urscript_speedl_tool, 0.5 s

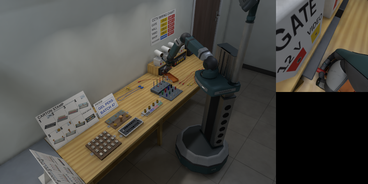R 212 1215 1979, -61 78 -13, 59 56 58, 0, tips 16 36 106, 18 56 109, 7 45 62. Base. Camera 1243, -4 59 81, 100 6 0

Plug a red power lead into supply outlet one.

speedl(in_tool([-0.007, 0.001, -0.002, 0.01, 0.00, 0.01]), a=5)
rq_move(255)
set_thumb([-0.010, -0.033, 0.019])
set_index([-0.009, 0.034, 0.025])
set_middle([0.000, 0.000, 0.000])
set_base([0.000, 0.000, 0.000])
